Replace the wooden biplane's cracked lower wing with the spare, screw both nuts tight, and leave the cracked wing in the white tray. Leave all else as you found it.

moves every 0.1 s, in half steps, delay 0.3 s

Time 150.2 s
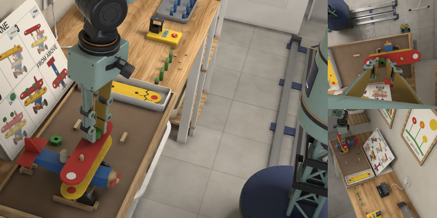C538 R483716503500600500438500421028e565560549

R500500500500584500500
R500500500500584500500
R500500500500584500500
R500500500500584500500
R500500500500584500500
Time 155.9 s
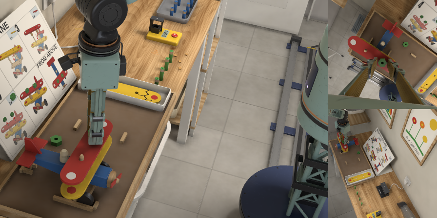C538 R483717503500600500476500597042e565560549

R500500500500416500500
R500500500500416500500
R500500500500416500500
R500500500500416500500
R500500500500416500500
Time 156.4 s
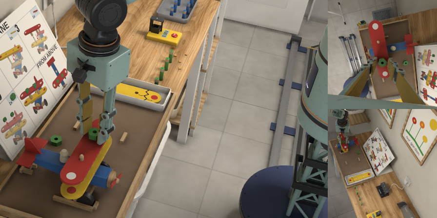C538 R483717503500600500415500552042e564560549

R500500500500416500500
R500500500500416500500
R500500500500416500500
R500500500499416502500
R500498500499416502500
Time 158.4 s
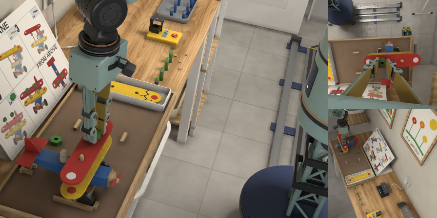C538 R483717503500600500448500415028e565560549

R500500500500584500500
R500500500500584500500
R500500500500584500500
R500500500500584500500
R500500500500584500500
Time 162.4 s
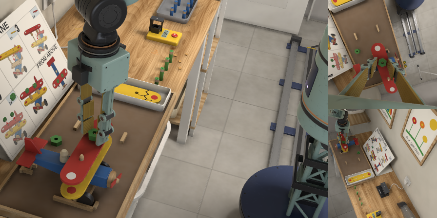C538 R483717503500600500574500432042e564561549

R500500500500416500500
R500500500500416500500
R500500500500414500500
R500500500500416500500
R500500500500416500500
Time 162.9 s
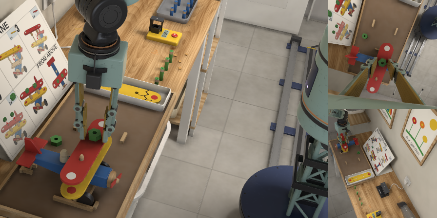C538 R483717503500600500600500499042e564561549

R500500500500416500500
R500500500500416500500
R500500500500416500500
R500500500500416500500
R500500500500416500500
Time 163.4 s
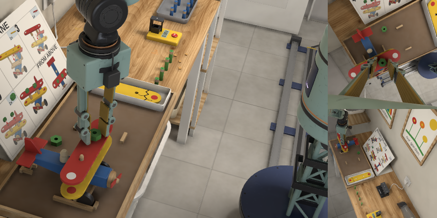C538 R483717503500600500572500570042e564560549

R500500500500416500500
R500500500500416500500
R500500500500416500500
R500500500500416500500
R500500500500416500500
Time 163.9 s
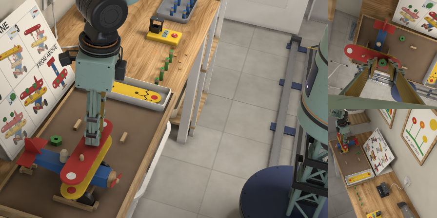C538 R483717503500600500502500600042e564560549

R500500500500416500500
R500500500500416500500
R500500500500416500500
R500498500502416501500
R500500500502416501500
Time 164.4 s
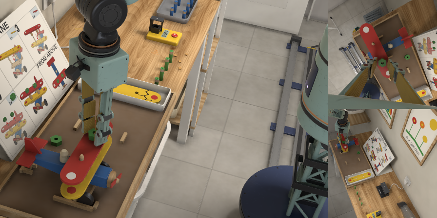C538 R483717503500600499431500573042e564560549

R500500500500416500500
R500500500500416500500
R500500500500416500500
R501500498500416500500
R500500500500416500500
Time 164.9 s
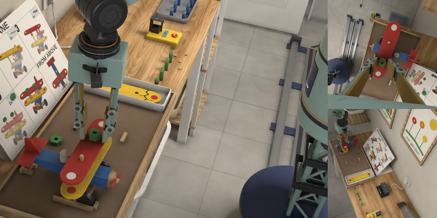C538 R483717503500600500400500503042e564560549

R500500500500416500500
R500498500500416500500
R499500502500416500500
R500500500500416500500
R500500500500426500481
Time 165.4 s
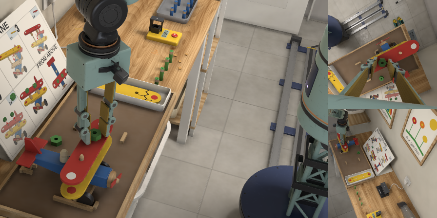C538 R483717502500600500427500432042e564560549

R500500500500458500500
hold
R500500500500500500500
hold
hold
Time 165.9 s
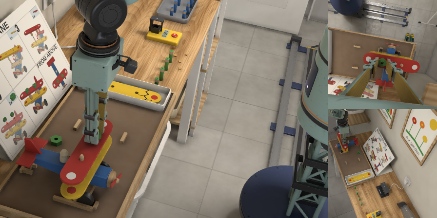C538 R483717503500600500476500403029e564561549

R500500500500510500493
R500500500500542500504
R500502500500570500500
R500502500500584500500
R500502500500584500500
R500502500500584500500
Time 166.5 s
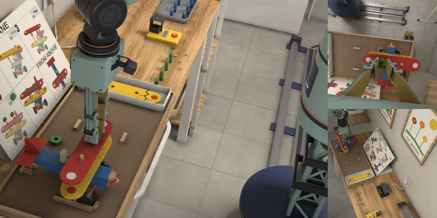C538 R483717503500600500464500407028e564561549

R500502500500584500500
R500502500500584500500
R500502500500584500500
R500502500500584500500
R500502500500584500500
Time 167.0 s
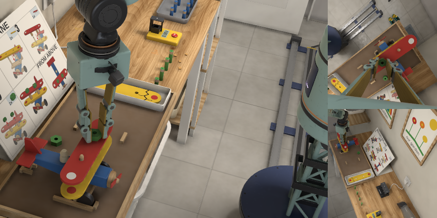C538 R483717503500600500409500459028e564561549

R500502500500584500500
R500502500500586500500
R500502500500586500500
R500502500500584500500
R500502500500584500500
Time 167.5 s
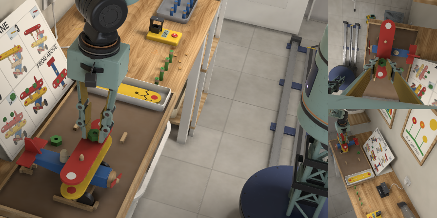C538 R483717503500600500406500534028e564561549

R500502500500584500500
R500502500500584500500
R500502500500584500500
R500502500500584500500
R500502500500584500500
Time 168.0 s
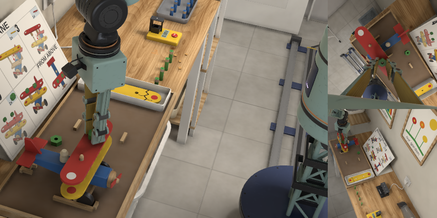C538 R483718503500600500458500591028e564561549

R500502500500584500500
R500502500500584500500
R500502500500584500500
R500502500500584500500
R500502500500586500500
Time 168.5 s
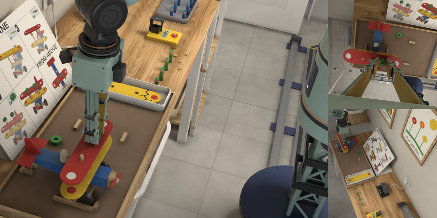C538 R483718503500600500533500594028e564561549

R500502500500586500500
R500502500500584500500
R500502500499584502500
R500502500499584502500
R500502500500584500500
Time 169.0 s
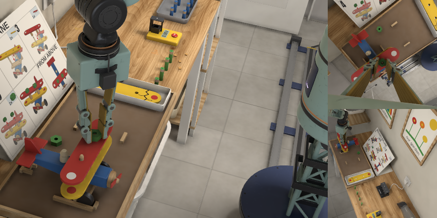C538 R483718503500600500590500543028e564561549

R500502500500584500500
R500502500500584500500
R500502500500584500500
R500502500500562500500
R500500500500530500500
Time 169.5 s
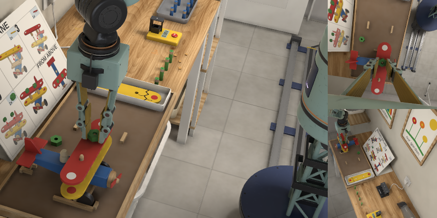C538 R483718503500600500595500468028e564561549

hold
hold
R500500500500498500513
hold
hold
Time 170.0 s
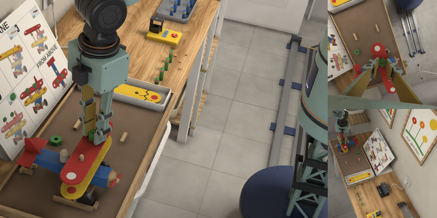C538 R483718503500600500571500430028e564561549

hold
hold
R500500500500480500500
R500500500500446500500
R500500500500422500500
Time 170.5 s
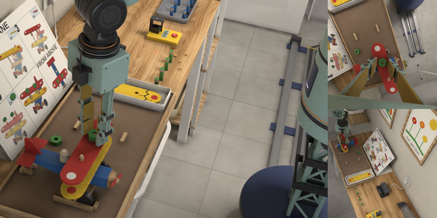C538 R483718503500600500572500431042e564561549

R500500500500416500500
R500500500500416500500
R500500500500416500500
R500500500500416500500
R500500500500416500500
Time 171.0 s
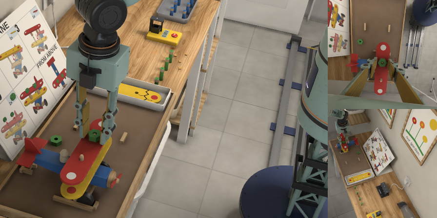C538 R483718503500600500596500472042e564561549

R500500500500416500500
R500500500500416500500
R500500500500416500500
R500500500500416500500
R500500500500416500500
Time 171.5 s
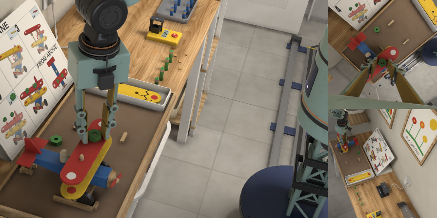C538 R483718503500600500588500548042e564561549

R500500500500416500500
R500500500500416500500
R500500500500418500500
R500500500500416500500
R500500500500416500500
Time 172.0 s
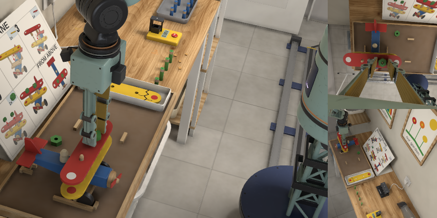C538 R483718503500600500529500596042e564561549

R500500500500416500500
R500500500500418500500
R500500500500416500500
R500500500500416500500
R500500500500416500500
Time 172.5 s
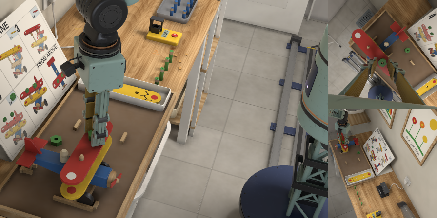C538 R483718503500600500454500589042e564561549

R500500500500416500500
R500500500502416501500
R500500500502418501500
R500500500500418500475
R500500500500438500500
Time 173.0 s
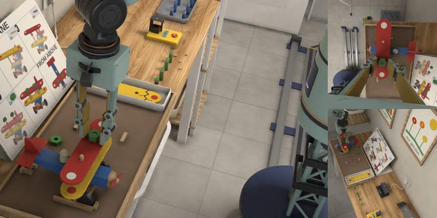C538 R483718503500600499405500531042e564561549

R500500500500470500500
hold
hold
hold
hold
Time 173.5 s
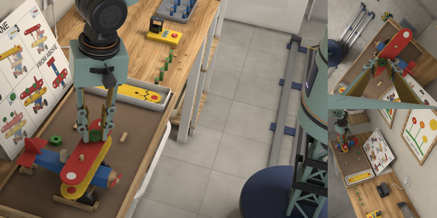C538 R483718503500600500404500472029e564561549

R500500500500522500500
R500500500500554500500
R500500500500576500500
R500500500500582500500
R500500500500582500500
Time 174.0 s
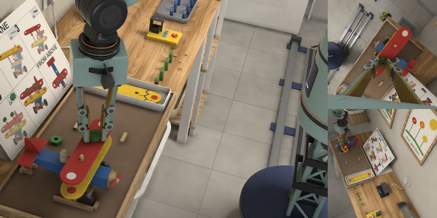C538 R483718503500600500401500483028e564561549

R500500500500582500500
R500500500500582500500
R500500500500584500500
R500500500500582500500
R500500500500582500500
